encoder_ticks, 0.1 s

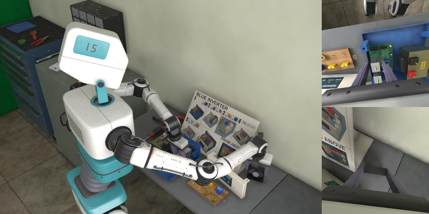R joints 64 41 -57 51 -106 70 -26, 655 -382 68, 31 17 -93, 48 -88 0, 79. L joints 81 -6 -98 88 -110 86 -74, 394 -100 74, 19 4 -98, -17 99 1, 46. Torso joints 377. Base. Camera -339 -1123 1285, 43 69 -58, 84 -55 -4
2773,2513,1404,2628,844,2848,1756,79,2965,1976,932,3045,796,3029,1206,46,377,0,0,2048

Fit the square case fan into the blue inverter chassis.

2773,2513,1404,2628,844,2848,1756,69,2979,1977,945,3053,808,3041,1206,45,377,0,0,2048
